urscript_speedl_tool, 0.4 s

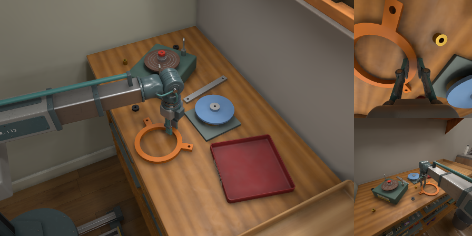R -27 895 744, -1 100 -1, 62 1 78, 20. Base. Camera 916, -1 75 66, 100 1 0

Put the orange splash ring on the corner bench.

speedl(in_tool([-0.001, 0.000, 0.005, 0.01, -0.01, 0.00]), a=5)
rq_move(255)
set_base([0.000, 0.000, 0.000])
